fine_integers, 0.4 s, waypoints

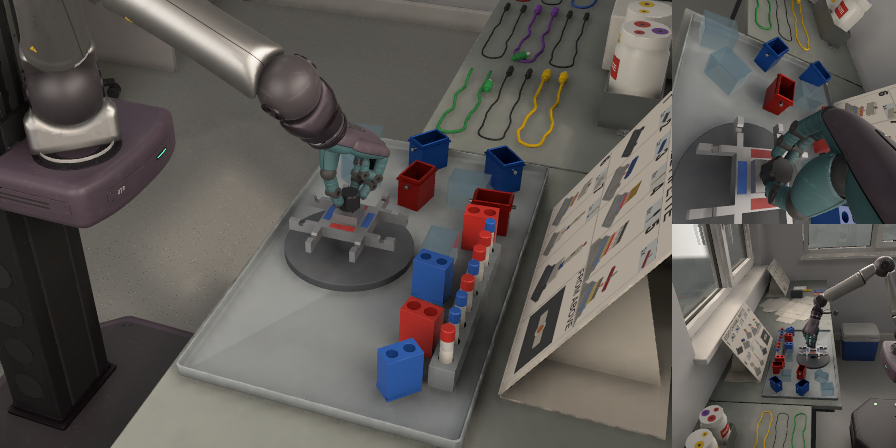R 524 -10 105, -1 0 -100, 45 89 -1, 24, tips 15 27 124, 24 65 126, 6 67 125, -10 42 56, -22 42 51. Base. Camera 882 -968 778, -30 76 -58, 93 36 -1
52419,-960,10533,-7203,-30504,64,2363,1507,2737,12427,2410,6537,12588,634,6663,12526,-999,4235,5594,-2178,4179,5082,0,0,0

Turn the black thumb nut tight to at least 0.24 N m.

52419,-960,10533,-18932,-25055,94,840,1702,4422,11932,2206,5530,12286,641,5858,12224,-1015,4288,5577,-2107,4114,5125,6,52,0
